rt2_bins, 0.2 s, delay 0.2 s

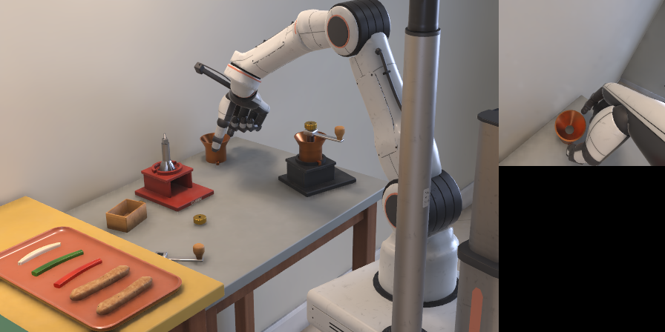R 793 -51 66, 31 21 -93, 55 -84 -1, 53, tips 21 16 177, 22 117 178, 9 62 106, -14 57 94, -31 55 85. Camera -890 1081 866, 74 -53 -40, -59 -80 -3

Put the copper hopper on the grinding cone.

0 133 132 121 128 128 128 157 128 128 128 128 128 128 128 128 128 128 128 128 128 128 128
